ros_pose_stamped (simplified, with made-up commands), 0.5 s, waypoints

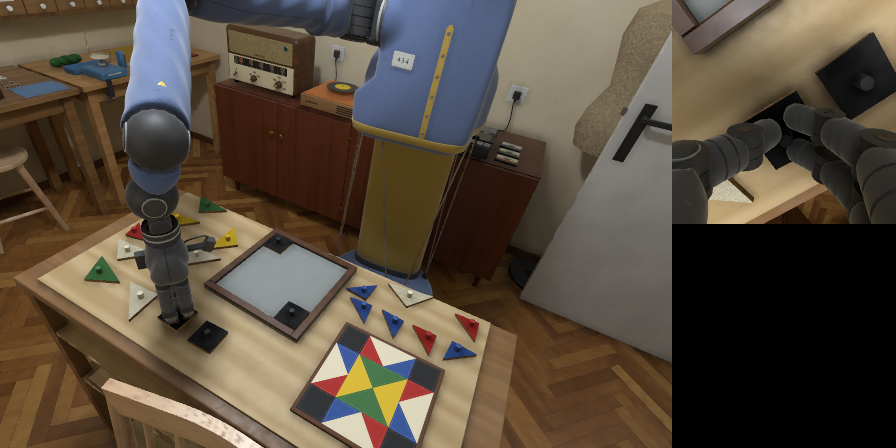R 921 -252 53, 0 0 -100, 69 72 0, 3, tips 0 -14 176, 15 9 178, -15 14 178. Base. Camera 1279 177 663, -76 -25 -60, -38 92 9
pose: {position: {x: 0.9212, y: -0.2519, z: 0.0530}, orientation: {x: 0.372, y: 0.928, z: -0.001, w: 0.000}}
gripper: {position: 0.0026}
thumb: {thumb_x: 0.0000, thumb_y: -0.0138, thumb_z: 0.1765}
index: {index_x: 0.0152, index_y: 0.0091, index_z: 0.1775}
middle: {middle_x: -0.0152, middle_y: 0.0136, middle_z: 0.1783}
base: {forward: 0.0000, left: 0.0000, turn_left: 0.000}

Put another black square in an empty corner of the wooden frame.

pose: {position: {x: 0.8474, y: -0.2303, z: 0.0876}, orientation: {x: 0.372, y: 0.928, z: -0.001, w: 0.000}}
gripper: {position: 0.0000}
thumb: {thumb_x: 0.0000, thumb_y: -0.0116, thumb_z: 0.1757}
index: {index_x: 0.0152, index_y: 0.0096, index_z: 0.1773}
middle: {middle_x: -0.0152, middle_y: 0.0107, middle_z: 0.1773}
